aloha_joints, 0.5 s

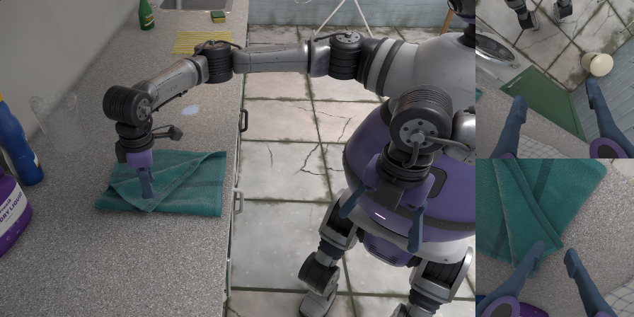R joints 80 59 -71 74 -97 99 -127, 547 -475 998, -1 1 -100, 63 78 0, 36. L joints 102 11 -83 89 102 -99 80, 445 -6 1105, 0 0 -100, 0 100 0, 100. Torso joints 249. Camera 883 36 1569, -61 -46 -65, -60 80 0
[1.786, 0.184, -1.451, 1.548, 1.780, -1.732, 1.393, 1.00, 1.401, 1.022, -1.236, 1.284, -1.700, 1.733, -2.224, 0.36, 0.249]

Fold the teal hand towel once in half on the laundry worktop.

[1.785, 0.185, -1.451, 1.547, 1.781, -1.732, 1.392, 1.00, 1.415, 0.967, -1.245, 1.195, -1.725, 1.721, -2.286, 0.36, 0.249]
